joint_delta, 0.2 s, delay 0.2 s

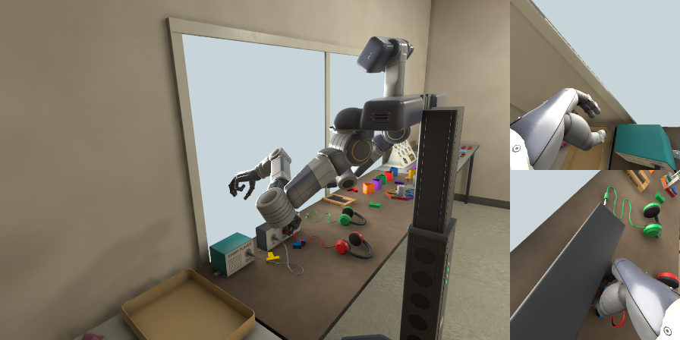R joints -17 45 -40 37 17 -89 135, 501 2 812, -1 34 -94, -6 -94 -34, 0, tips 11 38 122, 24 54 125, 6 49 125, -10 43 56, -22 42 50. L joints 60 62 -88 116 9 -90 74, 519 289 1102, 30 17 -94, -81 -47 -34, 31, tips 15 -24 124, 24 -70 125, 6 -70 125, -10 -40 66, -21 -39 59. Torso joints 702. Base. Camera -293 1020 1489, 68 -69 -25, -72 -69 -7

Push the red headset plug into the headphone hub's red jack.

R538465469590490470520500t510542475i493476488m498480486r500499500l501500500 L503500499509499494501501t500501500i499500500m500500500r500500500l500500500 B501500500
